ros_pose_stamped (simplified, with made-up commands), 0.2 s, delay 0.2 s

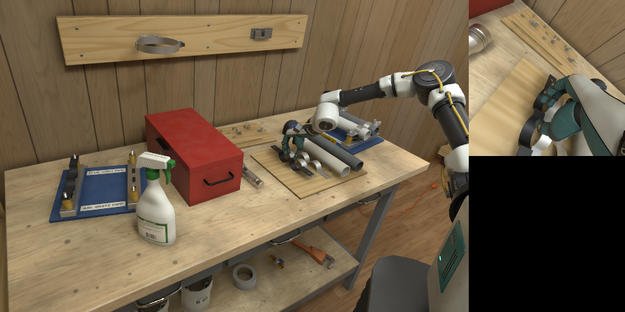R 493 -509 60, 0 0 -100, 84 -54 -1, 30, tips 15 25 124, 24 69 125, 7 69 125, -10 40 66, -22 39 60. Base. Camera 301 514 666, 32 -78 -53, -90 -43 8
pose: {position: {x: 0.4933, y: -0.5085, z: 0.0603}, orientation: {x: -0.877, y: -0.481, z: 0.001, w: 0.002}}
gripper: {position: 0.0297}
thumb: {thumb_x: 0.0148, thumb_y: 0.0247, thumb_z: 0.1241}
index: {index_x: 0.0241, index_y: 0.0693, index_z: 0.1253}
middle: {middle_x: 0.0066, middle_y: 0.0695, middle_z: 0.1255}
ring: {ring_x: -0.0101, ring_y: 0.0401, ring_z: 0.0657}
little: {little_x: -0.0215, little_y: 0.0389, little_z: 0.0598}
base: {forward: 0.0000, left: 0.0000, turn_left: 0.000}

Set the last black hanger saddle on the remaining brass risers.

pose: {position: {x: 0.4915, y: -0.5089, z: 0.0443}, orientation: {x: -0.877, y: -0.481, z: -0.001, w: -0.001}}
gripper: {position: 0.0300}
thumb: {thumb_x: 0.0149, thumb_y: 0.0245, thumb_z: 0.1241}
index: {index_x: 0.0241, index_y: 0.0700, index_z: 0.1255}
ring: {ring_x: -0.0101, ring_y: 0.0402, ring_z: 0.0657}
little: {little_x: -0.0213, little_y: 0.0389, little_z: 0.0600}
base: {forward: 0.0002, left: 0.0000, turn_left: 0.000}
